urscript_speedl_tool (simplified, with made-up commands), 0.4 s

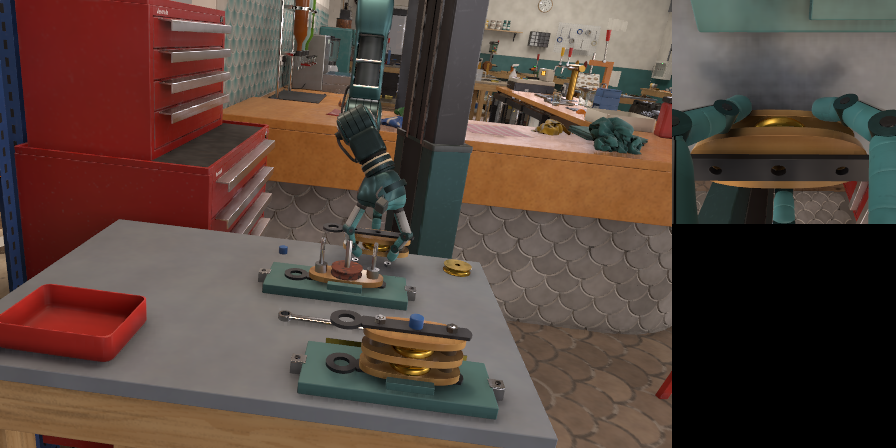R 113 387 995, 0 100 3, -82 -2 57, 65, tips 0 -40 151, 31 18 151, -41 24 152. Base. Camera 1277, 3 33 94, 100 -10 0

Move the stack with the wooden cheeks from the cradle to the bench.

speedl(in_tool([0.002, -0.001, 0.052, 0.00, 0.00, 0.00]), a=5)
rq_move(169)
set_thumb([0.000, -0.002, 0.000])
set_index([0.001, -0.001, 0.002])
set_middle([0.000, 0.000, 0.000])
set_base([0.000, 0.000, 0.000])
